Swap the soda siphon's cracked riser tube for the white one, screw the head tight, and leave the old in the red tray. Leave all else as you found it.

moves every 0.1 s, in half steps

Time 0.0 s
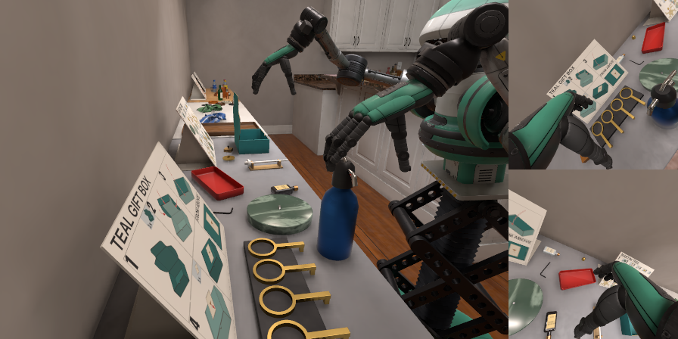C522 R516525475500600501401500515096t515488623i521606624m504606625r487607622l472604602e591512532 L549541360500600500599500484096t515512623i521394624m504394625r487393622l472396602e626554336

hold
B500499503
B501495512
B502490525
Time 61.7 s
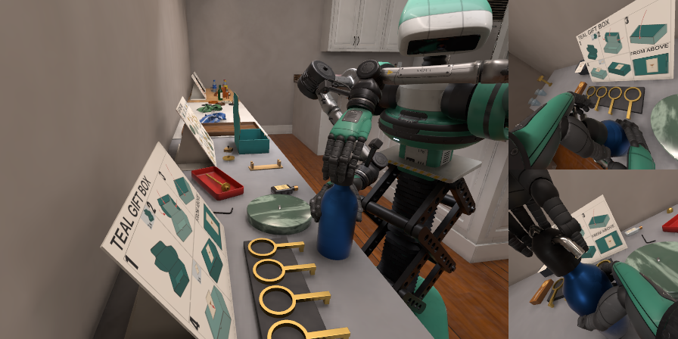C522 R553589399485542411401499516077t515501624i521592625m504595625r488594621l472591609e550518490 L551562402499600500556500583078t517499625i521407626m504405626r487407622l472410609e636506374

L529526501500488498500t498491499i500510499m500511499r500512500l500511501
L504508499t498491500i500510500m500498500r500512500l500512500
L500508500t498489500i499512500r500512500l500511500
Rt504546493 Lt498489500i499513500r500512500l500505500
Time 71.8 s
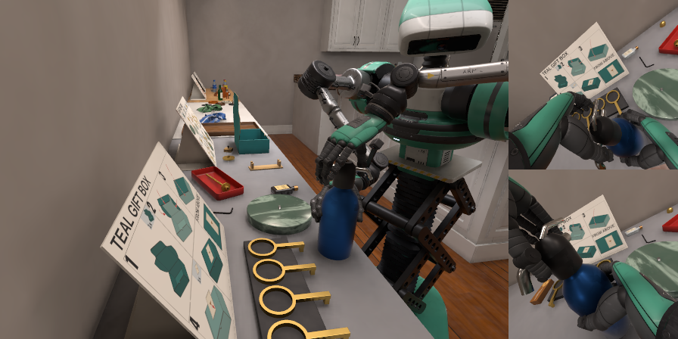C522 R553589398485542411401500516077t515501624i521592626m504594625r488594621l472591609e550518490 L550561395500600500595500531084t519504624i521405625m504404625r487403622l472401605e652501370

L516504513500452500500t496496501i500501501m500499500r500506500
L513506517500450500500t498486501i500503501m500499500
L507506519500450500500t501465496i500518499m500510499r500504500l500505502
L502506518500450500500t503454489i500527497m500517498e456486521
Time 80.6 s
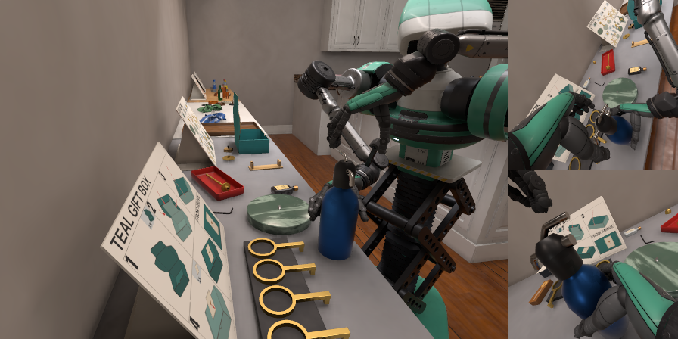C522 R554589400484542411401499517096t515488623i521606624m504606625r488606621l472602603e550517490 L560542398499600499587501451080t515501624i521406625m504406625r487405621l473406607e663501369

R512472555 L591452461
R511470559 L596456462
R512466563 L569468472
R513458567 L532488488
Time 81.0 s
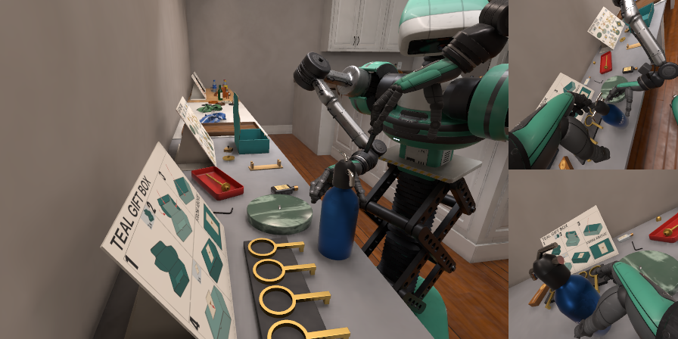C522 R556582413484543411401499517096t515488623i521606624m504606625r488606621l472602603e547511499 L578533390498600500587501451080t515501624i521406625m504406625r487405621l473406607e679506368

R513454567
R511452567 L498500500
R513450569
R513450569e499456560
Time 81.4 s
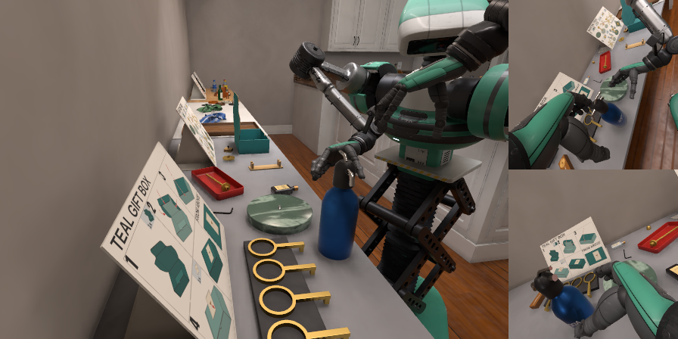C522 R559572428484543411401499517096t515488623i521606624m504606625r488606621l472603603e544502510 L578533390499600500587501451080t515501624i521406625m504406625r487405621l473406607e680506368

R510464549e502468543
R505484521
hold
hold
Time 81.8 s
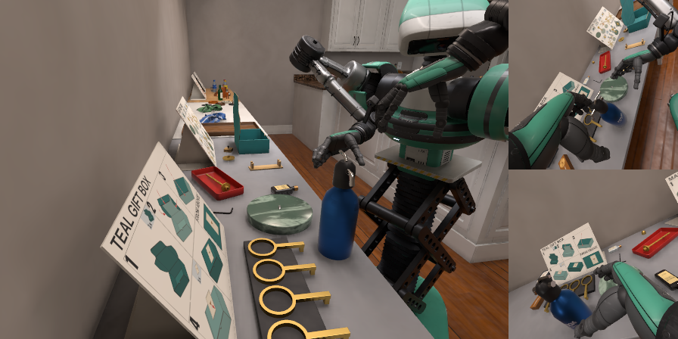C522 R560567434484543411401499517096t515488623i521606624m504606625r488606621l472603603e545498516 L579533390499600500587501451080t515501624i521406625m504406625r487405621l473406607e680506368

hold
hold
hold
hold
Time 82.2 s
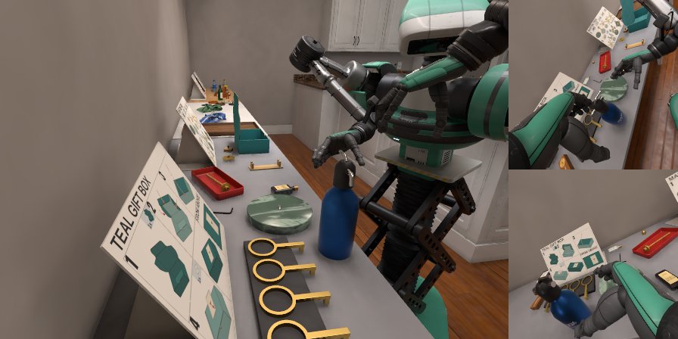C522 R560567434484542411401499517096t515488623i521606624m504606625r488606621l472603603e545498516 L578533390499600500587501451080t515501624i521406625m504406625r487405621l473406607e680506368

hold
hold
hold
hold
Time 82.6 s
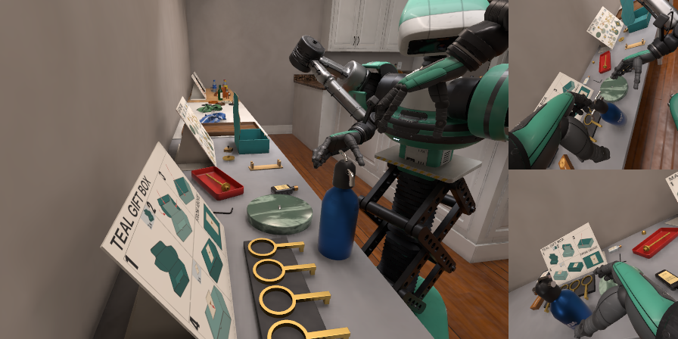C522 R560567434484543411401499517096t515488623i521606624m504606625r488606621l472603603e545498516 L578533390499600500587501451080t515501624i521406625m504406625r487405621l473406607e680506368

hold
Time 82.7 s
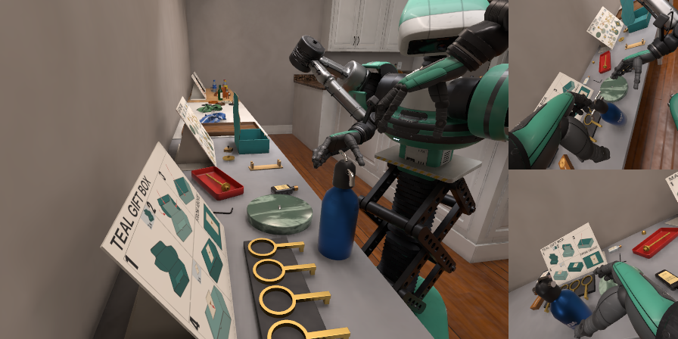C522 R560567434484543411401499517096t515488623i521606624m504606625r488606621l472603603e545498516 L578533390499600500587501451080t515501624i521406625m504406625r487405621l473406607e680506368

hold
hold
hold
hold
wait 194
done
